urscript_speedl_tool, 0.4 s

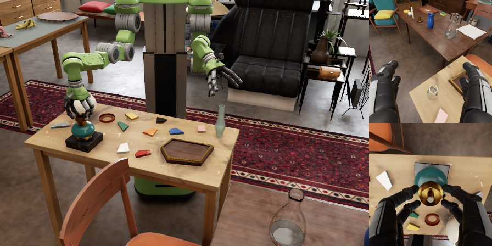R -457 778 1361, 1 100 0, -97 1 26, 45, tips 18 -30 146, 18 31 147, -18 31 146, -18 -30 146. L 211 665 1450, 48 58 -66, -82 1 -58, 126, tips 18 74 147, 18 -74 147, -18 -74 147, -18 74 147. Base. Camera 1713, 1 51 86, 100 -2 0

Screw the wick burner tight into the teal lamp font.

speedl(in_tool([0.000, 0.000, -0.001, 0.00, 0.00, 0.00]), a=5) # right
rq_move(193) # right
set_thumb([0.000, 0.018, 0.000]) # right
set_index([0.000, -0.016, 0.000]) # right
set_middle([0.000, -0.019, 0.000]) # right
set_ring([0.000, 0.013, 0.000]) # right
speedl(in_tool([0.000, 0.000, 0.000, 0.00, 0.00, 0.00]), a=5) # left
rq_move(0) # left
set_thumb([0.000, 0.000, 0.000]) # left
set_index([0.000, 0.000, 0.000]) # left
set_middle([0.000, 0.000, 0.000]) # left
set_ring([0.000, 0.000, 0.000]) # left
set_base([0.000, 0.000, 0.000])
